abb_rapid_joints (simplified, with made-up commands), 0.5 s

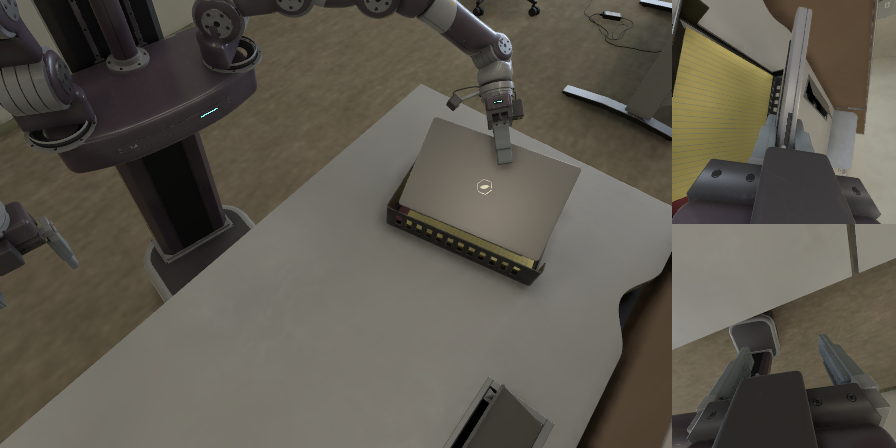R joints 25 13 6 115 0 45 -25, 372 -330 266, 0 0 -100, 0 -100 0, 94. L joints 46 68 8 47 -114 -62 132, 607 493 174, 71 -43 -56, 23 -61 76, 24. Torso joints 688. Camera 907 -196 859, -46 37 -81, 63 78 0
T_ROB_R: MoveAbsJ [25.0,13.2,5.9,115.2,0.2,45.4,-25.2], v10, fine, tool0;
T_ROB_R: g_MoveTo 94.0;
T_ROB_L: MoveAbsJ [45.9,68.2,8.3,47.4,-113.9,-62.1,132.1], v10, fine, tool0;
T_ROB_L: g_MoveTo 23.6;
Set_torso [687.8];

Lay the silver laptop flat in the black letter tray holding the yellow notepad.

T_ROB_R: MoveAbsJ [25.1,13.2,5.9,115.3,0.3,45.3,-25.3], v10, fine, tool0;
T_ROB_L: MoveAbsJ [45.9,75.3,8.1,43.4,-112.0,-61.9,129.7], v100, fine, tool0;
T_ROB_L: g_MoveTo 13.9;
